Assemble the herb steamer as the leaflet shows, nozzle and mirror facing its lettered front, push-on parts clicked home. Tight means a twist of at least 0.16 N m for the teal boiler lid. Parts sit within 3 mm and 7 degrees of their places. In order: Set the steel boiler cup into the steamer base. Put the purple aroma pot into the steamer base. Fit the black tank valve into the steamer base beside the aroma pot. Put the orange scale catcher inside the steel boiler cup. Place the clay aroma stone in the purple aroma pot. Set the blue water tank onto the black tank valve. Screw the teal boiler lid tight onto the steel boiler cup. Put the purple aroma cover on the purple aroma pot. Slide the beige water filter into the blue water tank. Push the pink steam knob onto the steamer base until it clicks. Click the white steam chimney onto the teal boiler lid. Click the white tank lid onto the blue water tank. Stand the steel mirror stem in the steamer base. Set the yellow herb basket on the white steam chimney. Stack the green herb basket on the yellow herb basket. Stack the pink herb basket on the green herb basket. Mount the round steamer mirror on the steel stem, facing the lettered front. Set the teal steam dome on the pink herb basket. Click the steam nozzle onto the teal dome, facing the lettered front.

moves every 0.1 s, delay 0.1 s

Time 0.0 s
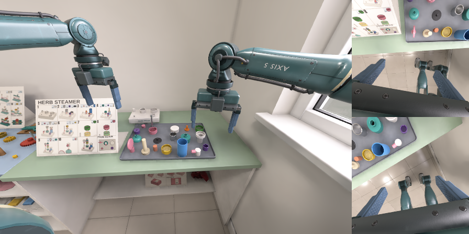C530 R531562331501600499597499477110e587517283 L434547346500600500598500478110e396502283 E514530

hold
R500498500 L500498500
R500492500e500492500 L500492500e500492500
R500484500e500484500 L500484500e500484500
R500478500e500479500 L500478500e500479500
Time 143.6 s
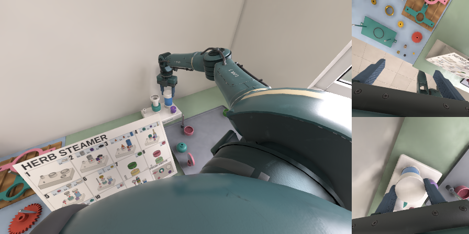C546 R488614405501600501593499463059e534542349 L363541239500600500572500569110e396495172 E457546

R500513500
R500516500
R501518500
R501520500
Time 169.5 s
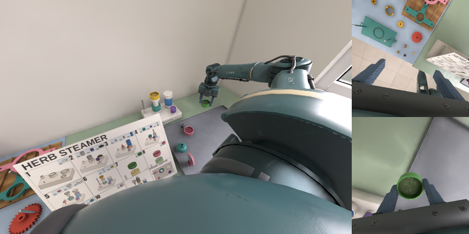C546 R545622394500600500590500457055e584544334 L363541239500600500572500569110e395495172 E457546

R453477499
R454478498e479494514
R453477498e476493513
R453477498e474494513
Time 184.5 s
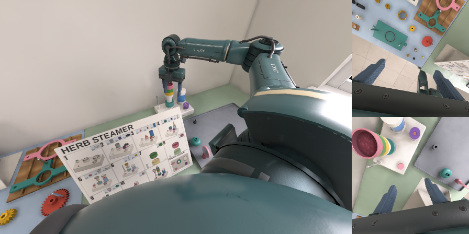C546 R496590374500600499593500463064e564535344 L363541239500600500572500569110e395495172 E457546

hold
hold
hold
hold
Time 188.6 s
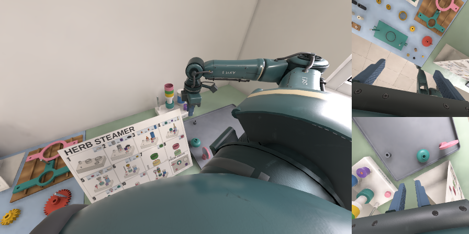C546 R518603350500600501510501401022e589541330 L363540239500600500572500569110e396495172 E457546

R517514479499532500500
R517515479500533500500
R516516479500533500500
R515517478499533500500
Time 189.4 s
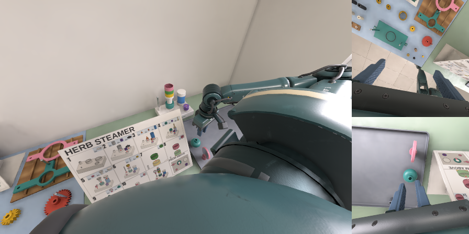C546 R532618331500600500423500436022e602543316 L363541239500600500572500569110e395496172 E457546

R509518477500522500500
R506513483500515500500
R504507491500508500500
hold
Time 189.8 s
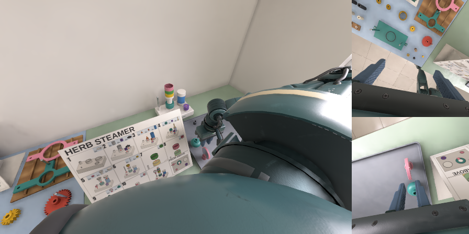C546 R535625322500600500408500462022e604542313 L363541239500600500572500569110e395496172 E457546

hold
R499500500499500500500
hold
hold
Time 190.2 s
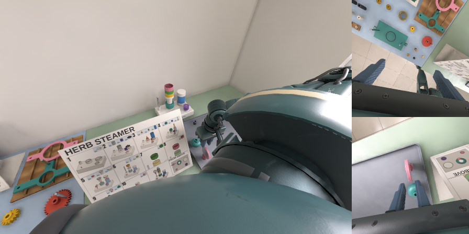C546 R535625321500600500407500463022e604542312 L363541239500600500572500569110e395496172 E457546

hold
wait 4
R500507496501500500500
R501515493
R503520490
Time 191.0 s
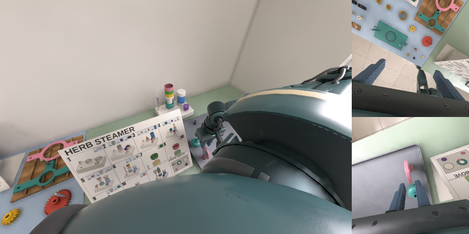C546 R535628320500600500407500463022e604542313 L363541239500600500572500569110e395496172 E457546

R504521490
R504517492
R502512494
R501506497
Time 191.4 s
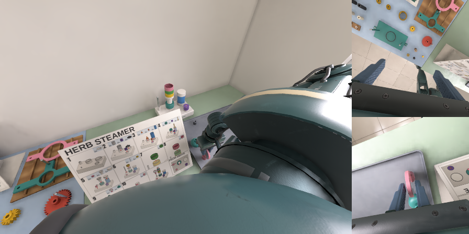C546 R537636316500600501407500463022e601542317 L363541239500600500572500569110e395496172 E457546

hold
hold
R500500499500500500478
hold
hold
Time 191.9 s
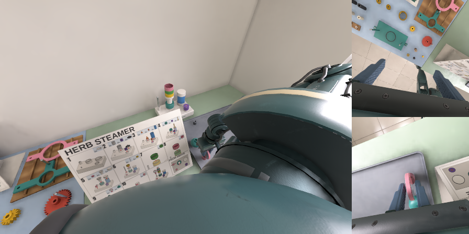C546 R537637316500600501407500463022e601542317 L363541239500600500572500569110e395496172 E457546

hold
hold
hold
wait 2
R499493504500499500500
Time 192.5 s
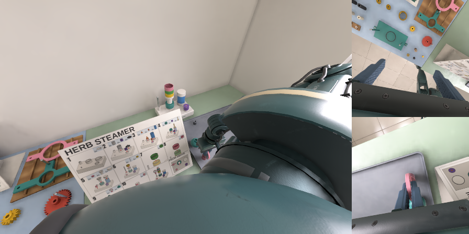C546 R537637316500600501407500463007e601542317 L363541239500600500572500569110e395496172 E457546

R499485508499496500500
R499477517500492500500
R498472526500489500500
R496469534500485500500
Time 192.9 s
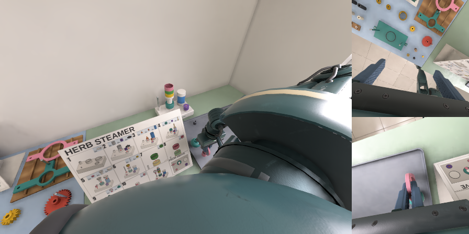C546 R537629321500600500411500455007e604541313 L363541239500600500572500569110e395496172 E457546

R492468540500482500500
R488470541500480500500
R484472541501478500500
R479474542501476500500
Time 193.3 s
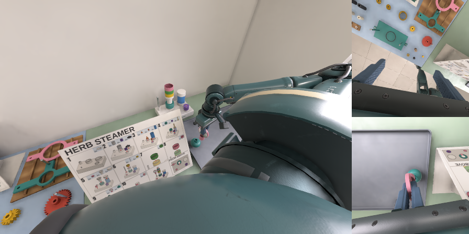C546 R533617336500600499424499435007e602541315 L363541239500600500572500569110e395496172 E457546

R475477541500476499500
R471481540501475499500
R468484538501475500500
R465485536501475500500
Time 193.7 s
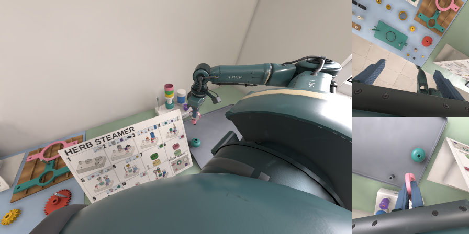C546 R521606357500600500457500410007e588541331 L363541239500600500572500569110e395496172 E457546

R462487534501475500500
R459489532500475500500
R457490530500475500500e456494523 Le500500500
R457490528501476501500
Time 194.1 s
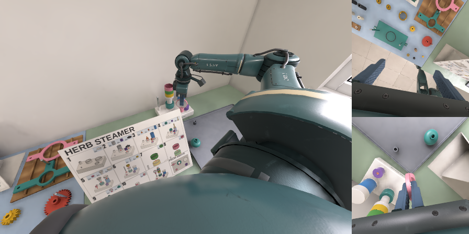C546 R506601370500600499489499401007e574541340 L363541239500600500572500569110e395496172 E457546

R456490528501477501500
R456491528501478500500
R456491528501479500500
R462492530501482500500
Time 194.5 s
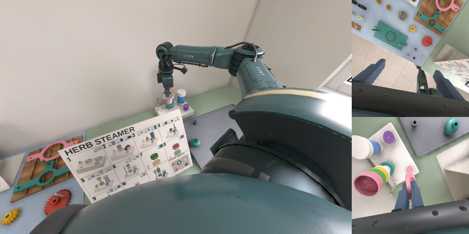C546 R484596384500600499528499404007e547539348 L363541239500600500572500569110e395496172 E457546

R469494532501485500500
R479499529501489500500
R489502523501493500500
R497502513
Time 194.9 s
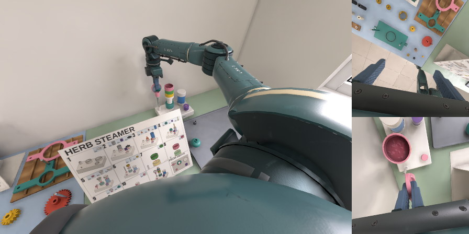C546 R472594396500600500547499412007e528539348 L363541239500600500572500569110e396496172 E457546

R500501505500499500500
R501501501
hold
hold
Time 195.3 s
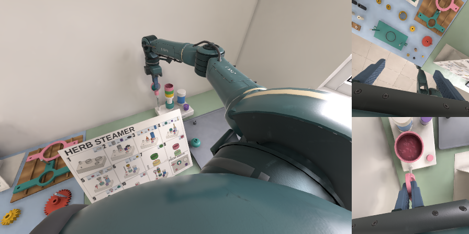C546 R471595398500600500549500413007e526539348 L363541239500600500572500569110e395496172 E457546

hold
R501505500500501500500
R502511500500502500500
R501512500
R500509500
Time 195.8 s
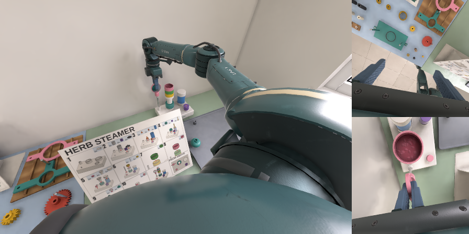C546 R472598398500600500547500412007e527541348 L363541239500600500572500569110e395496172 E457546

R500505500
hold
hold
hold
R500509500
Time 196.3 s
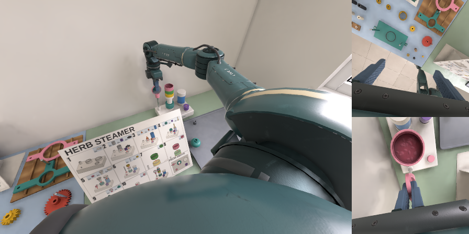C546 R472600398500600500547500412007e527541348 L363541239500600500572500569110e395496172 E457546

R500516500
R500512500
hold
hold
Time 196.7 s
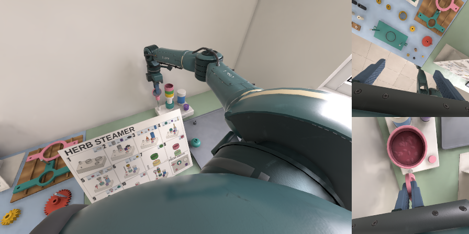C546 R472604398500600500547500412007e527543348 L363541239500600500572500569110e395496172 E457546

R500500500500500500510
R500498500500500500509
R500489500
R500480500
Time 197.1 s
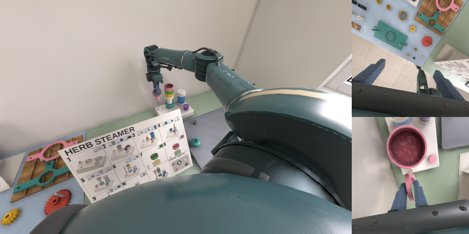C546 R472604398500600500547500412016e527543348 L363541239500600500572500569110e395496172 E457546

R501476499500501500500
R504477498
R514483491500503500500
R524489483500507500514
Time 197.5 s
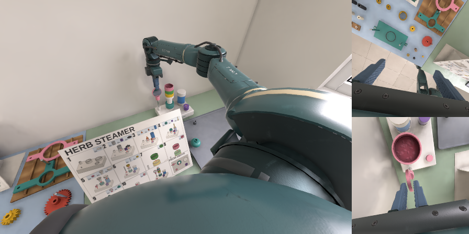C546 R473595398500600500546500411016e529539348 L363541239500600500572500569110e395496172 E457546

R533500476500510500500e551495499
R538510471500512500500
R540519468499514500500
R538524467499516500500
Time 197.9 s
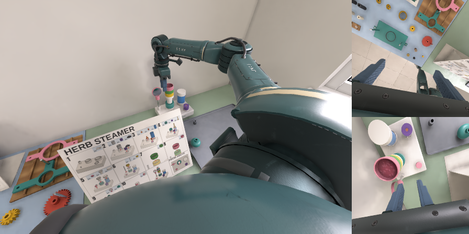C546 R486593388500600501534501406030e549537348 L363540239500600500572500569110e395495172 E457546

R536528468499517500500
R535530468499517500500
R533530468500517500500
R532532467500518500500
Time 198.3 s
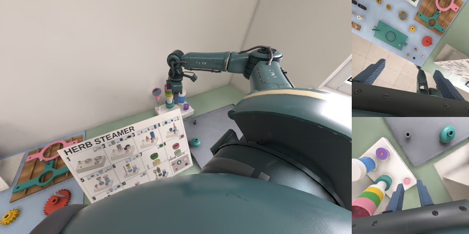C546 R504607372500600500506500400030e573542340 L363540239500600500572500569110e395495172 E457546

R530532467499518500500
R529531467499517500500
R528531465499516500500
R527530463499515500500
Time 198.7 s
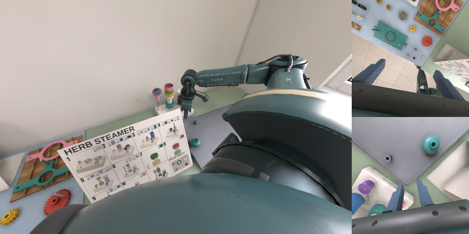C546 R516619359500600500483500402030e583543334 L363540239500600500572500569110e395495172 E457546

R524528462500513500500
R519525464500511500500
R513521470499508500500
R507515479500505500500
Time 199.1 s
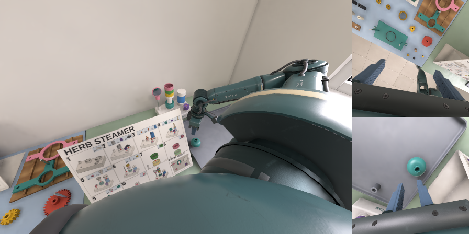C546 R527632341500600500462500408030e592543327 L363540239500600500572500569110e395495172 E457546

R503508489
hold
R500500500499500500500
hold
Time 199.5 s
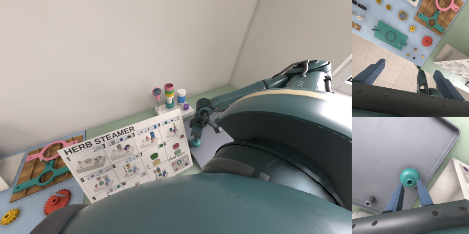C546 R528635337500600501459501409030e593543327 L363540239500600500572500569110e395495172 E457546

hold
R500507501
R501514501
R501515500
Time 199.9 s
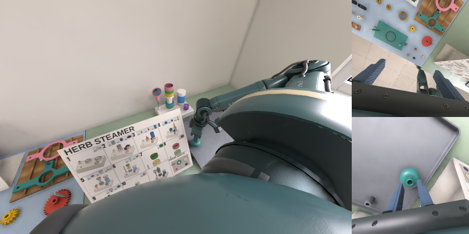C546 R528637337500600500459500409030e591544328 L363540239500600500572500569110e395495172 E457546

R500512500
R500507500
hold
hold
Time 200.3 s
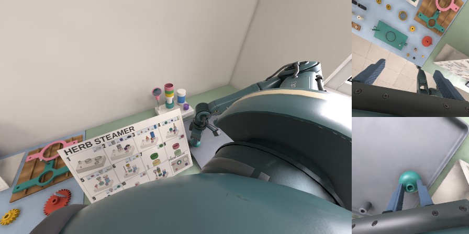C546 R528642337500600500459500409030e590545329 L363540239500600500572500569110e395495172 E457546

R500500500500500500483
hold
hold
hold
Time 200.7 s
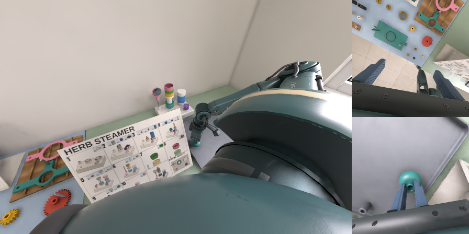C546 R528642337500600500459500409017e590545329 L363540239500600500572500569110e395495172 E457546

hold
hold
R499493504
R497485510500499500500
R494478520500497500500
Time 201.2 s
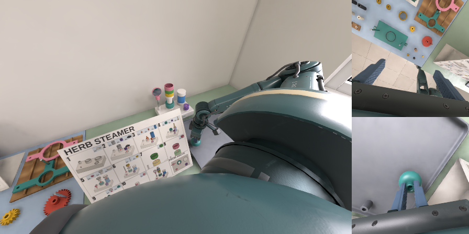C546 R528638339500600500460500409017e591544328 L363540239500600500572500569110e395495172 E457546

R491472528500496500500
R488467532500495500500
R486464534501493500500
R484462535501492500500e489496510
